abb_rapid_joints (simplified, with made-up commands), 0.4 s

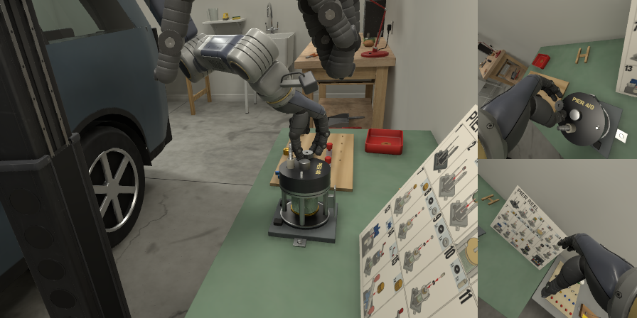R joints 92 49 -53 120 60 -100 1, 370 -393 1248, 0 0 -100, 100 0 0, 96, tips 15 -12 123, 21 106 124, 4 106 125, -13 107 122, -28 104 102. L joints -2 26 -59 79 -15 -98 96, 451 23 992, 1 0 -100, -76 -65 0, 28, tips 15 -25 124, 24 -68 125, 6 -69 126, -10 -41 63, -22 -40 57. Torso joints 818. Base. Camera 387 -644 1288, -11 90 -42, 99 8 -8
T_ROB_R: MoveAbsJ [92.5,49.0,-52.9,120.5,60.4,-99.6,0.6], v10, fine, tool0;
T_ROB_R: g_MoveTo 96.0;
T_ROB_R: Set_thumb [14.9,-12.0,123.1];
T_ROB_R: Set_index [21.1,105.6,124.2];
T_ROB_R: Set_middle [3.9,106.3,125.3];
T_ROB_R: Set_ring [-12.6,106.7,121.6];
T_ROB_R: Set_little [-28.2,104.4,102.2];
T_ROB_L: MoveAbsJ [-2.2,26.5,-58.5,78.9,-14.7,-98.0,96.1], v10, fine, tool0;
T_ROB_L: g_MoveTo 28.5;
T_ROB_L: Set_thumb [15.0,-25.0,124.3];
T_ROB_L: Set_index [23.8,-68.2,125.2];
T_ROB_L: Set_middle [6.1,-68.7,125.7];
T_ROB_L: Set_ring [-9.6,-40.6,63.1];
T_ROB_L: Set_little [-21.9,-40.1,57.4];
Set_torso [817.6];
Set_base [0.0,0.0,0.0];

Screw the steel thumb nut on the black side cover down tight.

T_ROB_R: MoveAbsJ [92.5,48.9,-52.9,120.7,60.4,-99.7,0.8], v10, fine, tool0;
T_ROB_L: MoveAbsJ [-11.4,30.9,-51.2,71.0,-11.0,-106.3,110.5], v100, fine, tool0;
T_ROB_L: g_MoveTo 28.2;
T_ROB_L: Set_thumb [15.3,-25.2,123.8];
T_ROB_L: Set_index [23.8,-68.6,125.2];
T_ROB_L: Set_middle [6.0,-67.9,125.6];
T_ROB_L: Set_ring [-9.7,-40.7,65.4];
T_ROB_L: Set_little [-21.6,-39.9,58.0];
Set_base [-0.1,-0.1,0.0];
